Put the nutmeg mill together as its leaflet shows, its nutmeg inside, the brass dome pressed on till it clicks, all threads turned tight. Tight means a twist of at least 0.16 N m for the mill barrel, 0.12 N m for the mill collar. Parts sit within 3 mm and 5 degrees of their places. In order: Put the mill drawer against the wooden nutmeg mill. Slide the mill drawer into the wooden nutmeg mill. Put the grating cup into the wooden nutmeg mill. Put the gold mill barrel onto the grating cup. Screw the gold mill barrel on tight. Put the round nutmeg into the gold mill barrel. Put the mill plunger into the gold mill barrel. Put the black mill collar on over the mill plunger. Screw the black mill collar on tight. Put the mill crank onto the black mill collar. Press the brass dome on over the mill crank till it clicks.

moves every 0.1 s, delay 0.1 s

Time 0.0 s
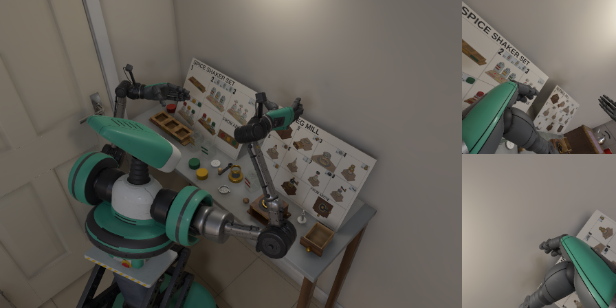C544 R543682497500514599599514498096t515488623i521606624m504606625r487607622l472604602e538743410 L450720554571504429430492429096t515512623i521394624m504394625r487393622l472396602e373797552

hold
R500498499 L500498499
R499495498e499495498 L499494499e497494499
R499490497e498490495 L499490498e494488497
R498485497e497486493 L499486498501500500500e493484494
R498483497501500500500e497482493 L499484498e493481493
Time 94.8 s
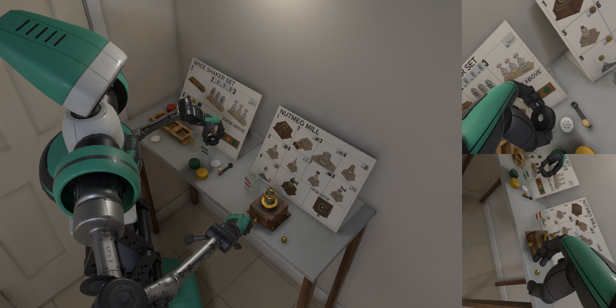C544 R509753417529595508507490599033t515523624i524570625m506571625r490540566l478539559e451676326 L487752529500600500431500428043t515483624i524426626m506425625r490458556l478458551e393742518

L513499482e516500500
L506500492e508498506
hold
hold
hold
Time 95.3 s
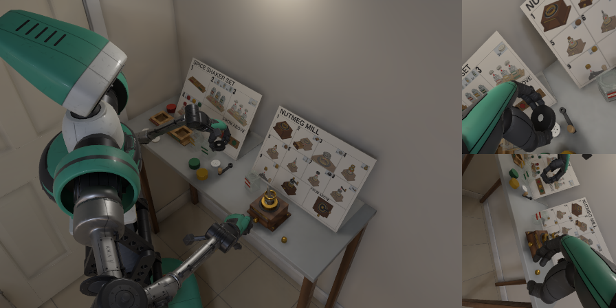C544 R509753417529595508507490599033t515523624i524570625m506571625r490540566l478539559e451676326 L492752522500600500431500427043t515483624i524426626m506425625r490458556l478458551e400743517

hold
L500499499 B501495505
B504486514
B507476525
L503499496501499501500 B510467535
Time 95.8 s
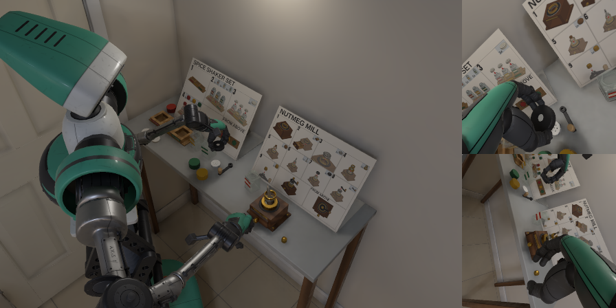C544 R510753418529595508505490599033t515523624i524570625m506571625r490540566l478539559e455677324 L491752523501600499433500426043t515483624i524426626m506425625r490458556l478458551e400743514

B513458543
B516451550
B518446556
B519443561
B520440563
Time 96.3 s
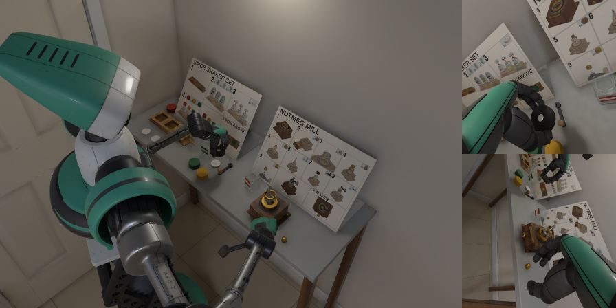C544 R531753414527595514487490599033t515523624i524570625m506571625r490540566l478539559e488677314 L492752513500600500449500414043t515483624i524426626m506425625r490458556l478458551e403743492

B520440563
B519442561
B518445557
B516450552
B514457545
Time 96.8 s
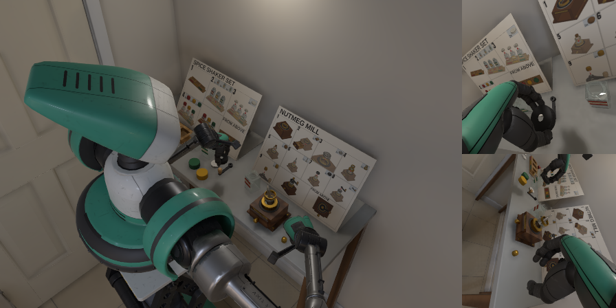C544 R555753415523595519465490593033t515523624i524570625m506571625r490540566l478539559e536677308 L495752504500600500469500405043t515483624i524426626m506425625r490458556l478458551e413743463

B511465537
B508473527
B504483517
hold
hold
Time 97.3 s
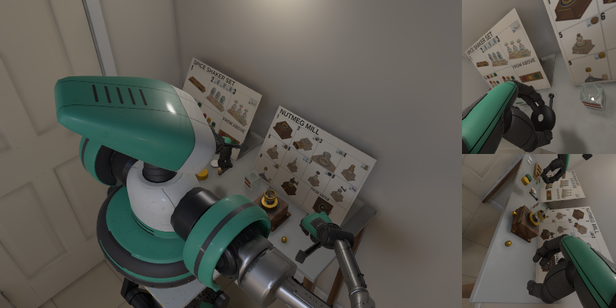C544 R566753418521595522455489589033t515523624i524570625m506571625r490540566l478539559e562677310 L498752500499600500479500402043t515483624i524426626m506425625r490458556l478458551e421743448

hold
hold
hold
Lt502476495i498513497m500513496r500499500
hold
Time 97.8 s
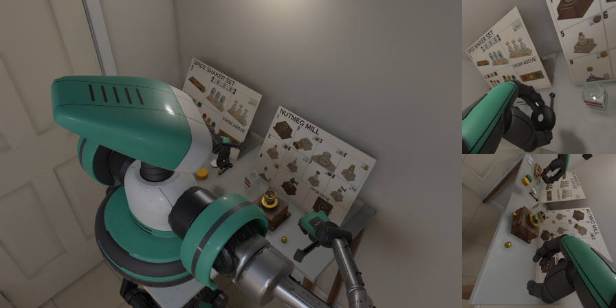C544 R565753418521595522456490589033t515523624i524570625m506571625r490540566l478539559e562677310 L497752500500600500479500402043t515483624i524426626m506425625r490458556l478458551e421743448

hold
hold
hold
L502499499
L512498492500499500500e509500504
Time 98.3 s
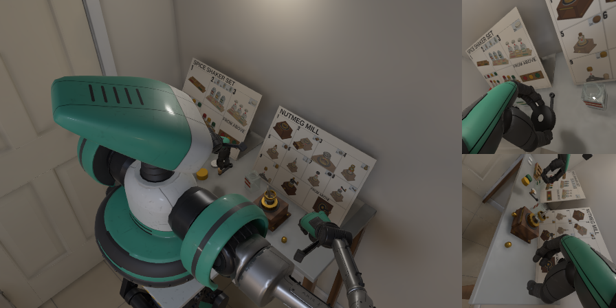C544 R565753418521595522456490589033t515523624i524570625m506571625r490540566l478539559e562677310 L497752500500600500479500402043t516483624i524426625m506425625r490457556l478458551e421743448

L523496483500497500500e517499511
L534494475500495500500e530499509
L542493471500493500500e543498499
L546493469500492500500e549496492
L546493468500491500500e549494488
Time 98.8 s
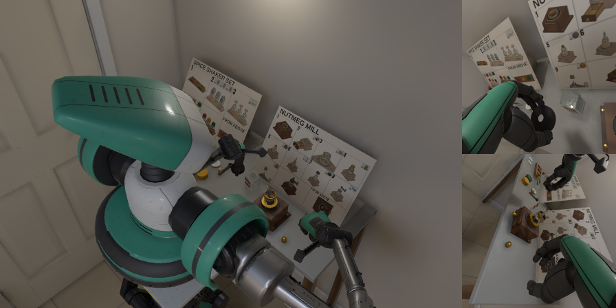C544 R565753418521595522456490589033t515523624i524570625m506571625r490540566l478539559e562677310 L513750489500600500487500401043t516483624i524426625m506425625r490457556l478458551e433743450

L545495467500492500500e546490494
L543496469500493499500e542488496
L534499476500495499500
L524501482499497499500
L512501490
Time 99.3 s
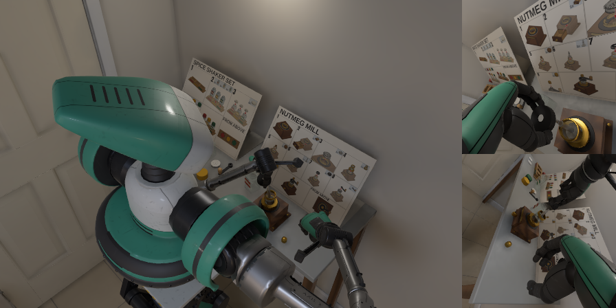C544 R565753418521595522456490589033t515523624i524570625m506571625r490540566l478539559e562677310 L534748473499600500500500400043t516483624i524426625m506425625r490457556l478458551e456737446

L504500497500500500500
L500500500500500500500
hold
L499501501
L500506502499500501500e498500505
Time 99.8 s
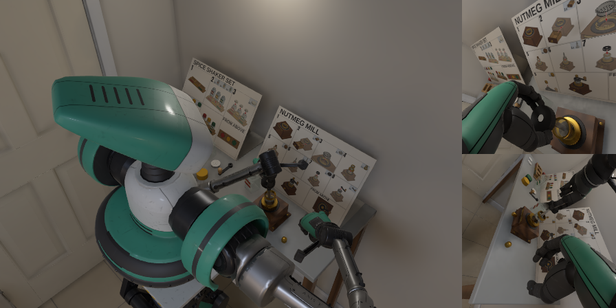C544 R565753418521595522456490589033t515523624i524570625m506571625r490540566l478539559e562676310 L536749472500600500501500400043t516483624i524426625m506425625r490457556l478458551e459736444

L500511503498500501500e497500508
L500512503498500501500e497500508
L500511502e497500507
L500509501e497500507
L500507500e498499507
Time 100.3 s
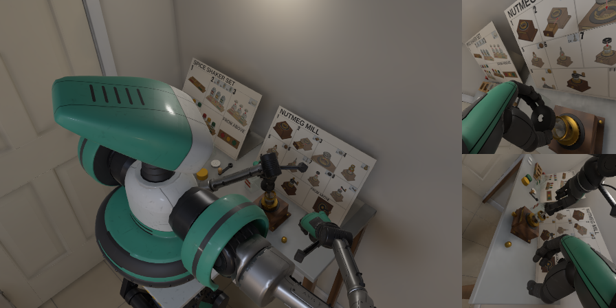C544 R565753418521595522456490589033t515523624i524570625m506571625r490540566l478539559e562677310 L536754473498600498501498400043t516483624i524426625m506425625r490457556l478458551e458736448

L501506498e499499506
L502505496e500499505
L503503494e502498504
L503501493e504497503
L504500492e504497502
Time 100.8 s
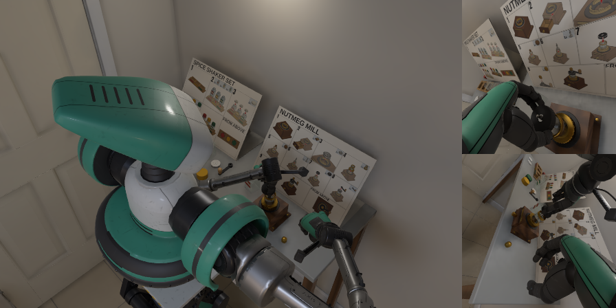C544 R565753418521595522456490589033t515523624i524570625m506571625r490540566l478539559e562677310 L537757471498600498501498400043t516483624i524426625m506425625r490457556l478458551e457736451

L504500492e504498501
L502500494499500500500
hold
hold
hold
L500503500
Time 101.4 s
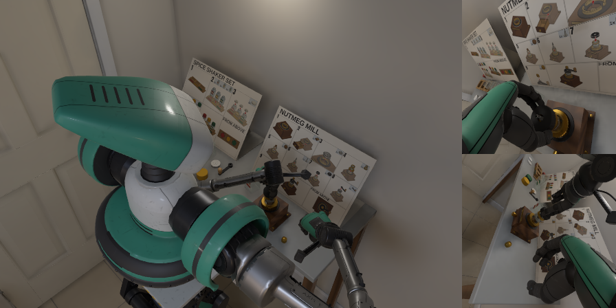C544 R565753418521595522456490589033t515523624i524570625m506571625r490540566l478539559e562677310 L539757468498600497501497400043t516484624i524426625m506426625r490457556l478458551e459735451

L500507500e499499506
L500509500e498499508
L500508501e498499507
L500505500e499500504
hold
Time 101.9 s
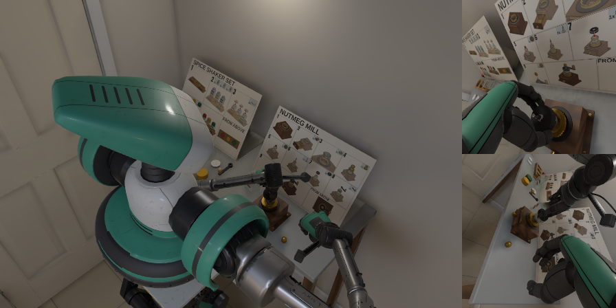C544 R565753418521595522456490589033t515523624i524570625m506571625r490540566l478539559e562677310 L539760468498600497501497400043t516484624i524426625m506426625r490457556l478458551e458735453

Lt501475495i498511498m500511498
hold
L500502500500503501500
L500503500500522501500
L500503500499542500500
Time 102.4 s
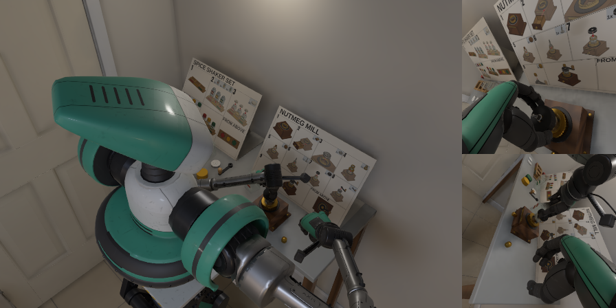C544 R565753418521595522456490589033t515523624i524570625m506571625r490540566l478539559e562676310 L539760468498600498496498400043t515484624i523426625m506426626r490457556l478458551e458735454

L500503500499552500500
L500503500500554501500e463495535
L500503500500554501500
L500504499499554501500
L500504499499553500500
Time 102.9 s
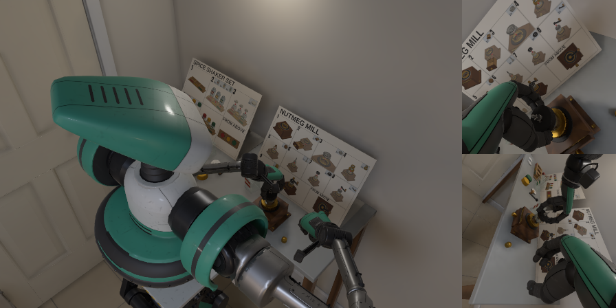C544 R565753418521595522456490589033t515523624i524570625m506571625r490540566l478539559e562677310 L539760468496600501417497444043t515484624i523426625m506426626r490457556l478458551e441734470

L500504500499553500500
L499504500499554501500
L500504500499550501500
L500504501499532500500
hold
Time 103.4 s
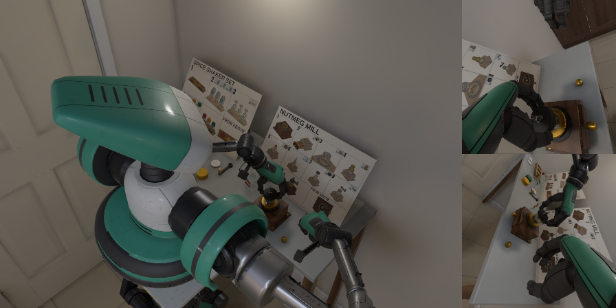C544 R565753418521595522456490589033t515523624i524570625m506571625r490540566l478539559e562677310 L539760467498600503405497532043t516485625i523427625m506427625r490457556l478458551e435724485

hold
hold
L500504501500522501500
L499504500500544501500
L499504501500553501500
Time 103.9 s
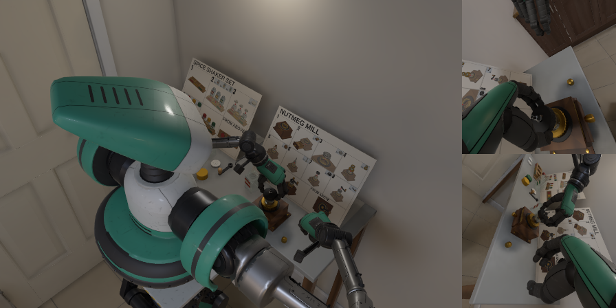C544 R565753418521595522456490589033t515523624i524570625m506571625r490540566l478539559e562677310 L539760467499600503412498547043t516484625i523427625m506427625r490457556l478458551e437721487

L499504501500554501500
L499504501500554501500t499475494
L499504501500554501500
L499504501501554501500
L499504501501554501500e547476487
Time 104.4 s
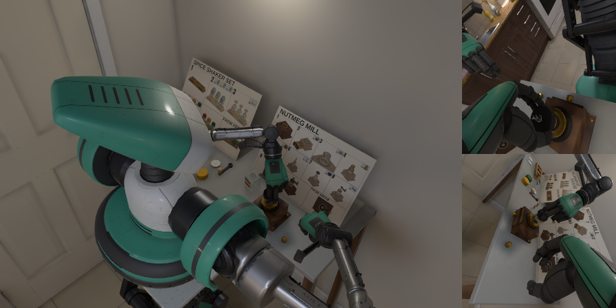C544 R565753418521595522456490589033t515523624i524570625m506571625r490540566l478539559e562677310 L538760467503600502499498600043t515484624i523427625m506426625r490457556l478458551e456713487

L499504501501554502500e545469487
L500503501501551501500e539468487
L500503501501533501500
hold
hold
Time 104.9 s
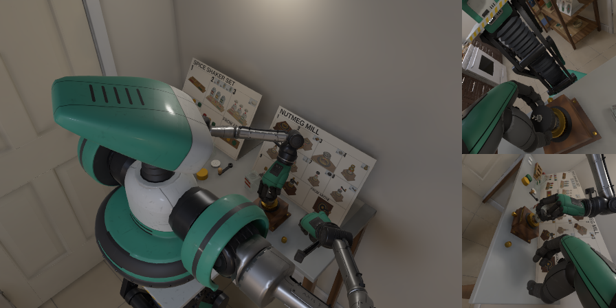C544 R565753418521595522456490589033t515523624i524570625m506571625r490540566l478539559e562677310 L538760467503600500569498572043t515484624i523427625m506426625r490457556l478458551e475700482

hold
hold
L500502500t500487498i500505499m500506498
Lt501500500i500501500m500501500
Lt500501500i500499500m500499500
L500502500500497499500t500501500i500498500m500498500
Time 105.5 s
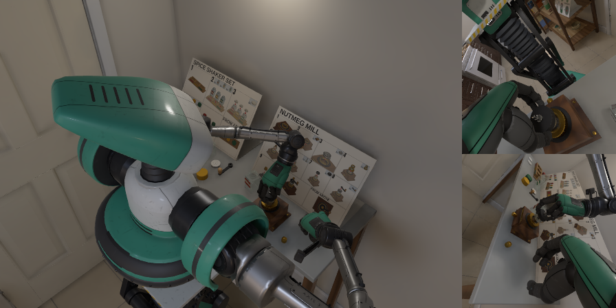C544 R565753418521595522456490589033t515523624i524570625m506571625r490540566l478539559e562677310 L538760467503600500569498572044t514485624i523426625m506426625r490457556l478458551e476699481

L501502500500479499500t500501500i500498500m500498500
L501501500500459500500t500502500i500497500m500498500e472511519
L500500500500448500500t500507500i500491500m500492500r500501502l500501503
L500499500499446499500t501505500i500491500r500502506
L501499500499446499500t501502500i500494500r500501505l501502506
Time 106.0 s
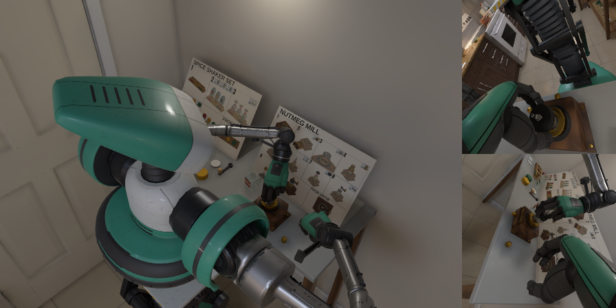C544 R565753418521595522456490589033t515523624i524570625m506571625r490540566l478539559e562676310 L538761467502600502536497593050t514488624i524423625m506423625r490457556l478458551e466704488

L501499500499446499500i500499500r500501503e454511515
L501499499499447499500t500499500r500500502l500500503
L501499499499447499500r500500502l500500502
L501500500499448498500r500500502l500500502
L501499500499449498500r500500502l501501502
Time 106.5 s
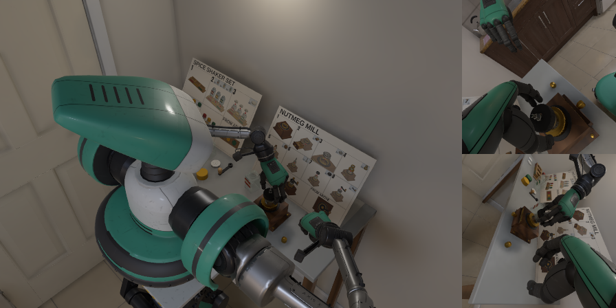C544 R565753418521595522456490589033t515523624i524570625m506571625r490540566l478539559e562677310 L539761468499600503435497576060t515491624i524416625m506416625r490459563l478460557e443709495

L500499499499449498500r500500502
L500499499500449498500
L501499500500448499500r500501501
L501498500500447499500r500501501
L501499500501447499500e518523477
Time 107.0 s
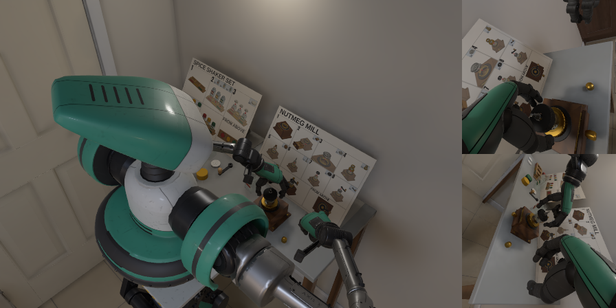C544 R565753418521595522456490589033t515523624i524570625m506571625r490540566l478539559e562677310 L539761468498600500400498502060t515491624i524416625m506416625r490459565l479461559e434716492

L501499501502446499500
L501499501502446499500
L500498500501447499500t500498500i500502500m500502500e536515468
L499499499501455500500t500492500i500507500m500507500
L499499499501466500500t500488500i500512500m500512500
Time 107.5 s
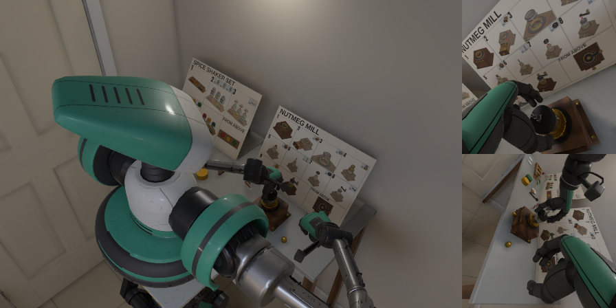C544 R565753418521595522456490589033t515523624i524570625m506571625r490540566l478539559e562677310 L539761469500600499451499413060t515491624i524416625m506416625r490460566l479461559e447727477

L499499500501472500500t500488500i500512500m500512500
L501498500501474500500t500499500i500499500m500500499e519510467
L500499500501481500500t501491499i499500500m500501499r500500499l500500499e512514463
Lt503481497i499504499m500504498r500500497l500500497
Lt503477495i499509498m500509497
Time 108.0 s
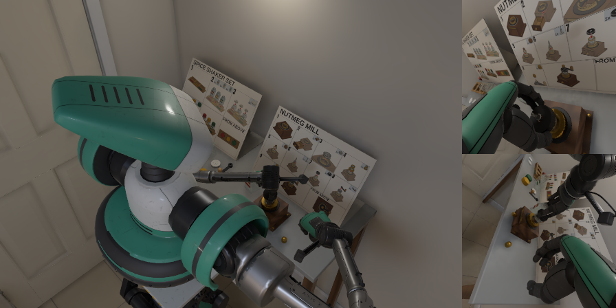C544 R565753418521595522456490589033t515523624i524570625m506571625r490540566l478539559e562677310 L539761468501600499498499400047t514485625i524424626m506424625r490460566l479461559e457732462

Lr500500497
L500500502500515501500t502477495i499513498m500513497r500500497l501499497
L501500502500537501500
L501500501500550500500t502476495i499512498r500500497e462500528
L500500500500554500500i499510498m500510497r500500497l500500498
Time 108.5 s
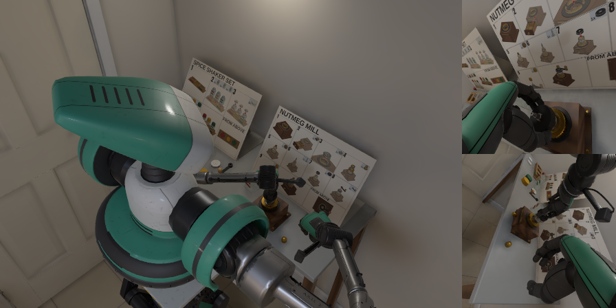C544 R565753418521595522456490589033t515523624i524570625m506571625r490540566l478539559e562677310 L539761468500600500486500401043t514483624i523425625m506425625r490460561l479460555e452733465

L501500500500554500500
L501501500500554500500
L501501499499554500500r500499498l500499498
L500501499499554500500
L500501499499554500500
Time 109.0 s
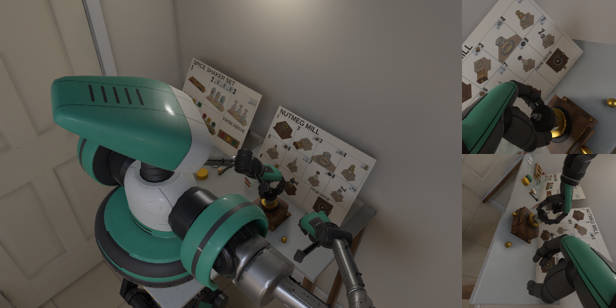C544 R565753418521595522456490589033t515523624i524570625m506571625r490540566l478539559e562677310 L539761468499600501406499465043t514484624i523426625m506426625r491460558l479460552e435727481

L500501500499554500500r499499499l500499499
L500501500499554500500
L500502500499553500500
L499502499499553501500r500498500
L499502499499554501500
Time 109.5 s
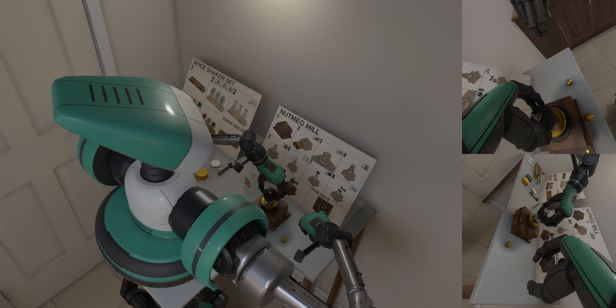C544 R565753418521595522456490589033t515523624i524570625m506571625r490540566l478539559e562677310 L539761468500600501413499550043t515483624i524425625m506426625r490459556l478458551e438715492

L499502500499555501500
L498502500499554501500
L498502499500554501500
L498502500500554501500t500476495e549478483
L498501500500554501500
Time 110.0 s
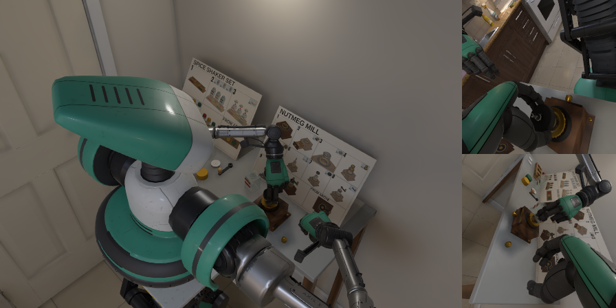C544 R565753418521595522456490589033t515523624i524570625m506571625r490540566l478539559e562677310 L539761467500600500493500600043t514483624i523425625m506425624r490457556l478458551e461708488

L498501500501554501500
L498501500501539501500e528484483
L498501500500518501500
L498501501
hold
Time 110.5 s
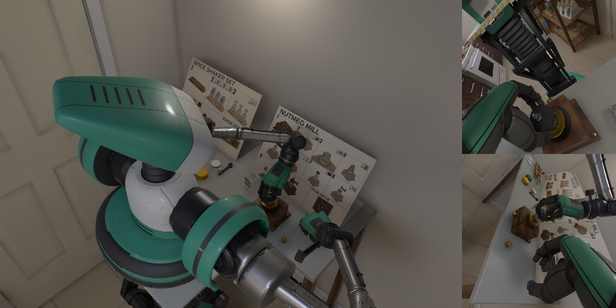C544 R565753418521595522456490589033t515523624i524570625m506571625r490540566l478539559e562677310 L538761467500600500569500572043t513483624i523425625m506425624r490457556l478458551e477699480

Lt504475495
Lt504478496i499509499m500510498
L499500500t502490499i500504500m500504500
Lt499500500i500499500m500499500
Lt500501500
L499500500501499500500t500501500i500498500m500498500e500497502
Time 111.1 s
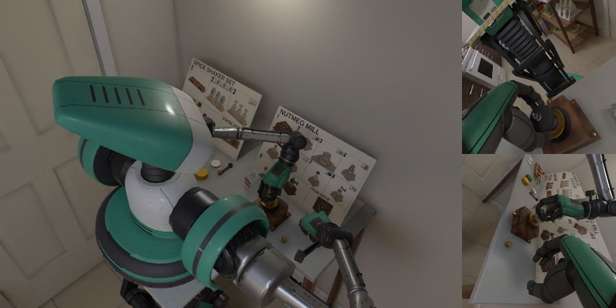C544 R565753418521595522456490589033t515523624i524570625m506571625r490540566l478539559e562677310 L538761467500600500570500572044t512484624i524425625m506425625r490457556l478458551e478699479

L500500500501484500500t500501500i500498500m500498500e491498511
L500500500500463499500t500503500i500496500m500496500
L500501499499451499500t502506500i500493500m500493500r500502503l500501504
L500500500499447499500t503505500r500503504l500501503
L500499500499446499500r500502507l501502506
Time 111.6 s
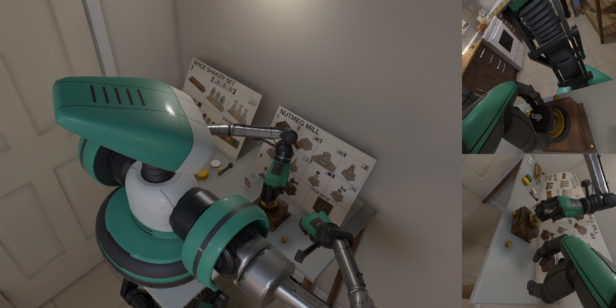C544 R565753418521595522456490589033t515523624i524570625m506571625r490540566l478539559e562676310 L538761467500600501541499591051t512487624i524421625m506421625r490457556l478458551e469702487

L500499500499446499500t501500500i500498500l500500503
L501499500500446498500t501500500r500500504l500500503
L501499500500446498500r500500502l500500502
L501499500499447498500r500500502
L500499500499448498500r500500502
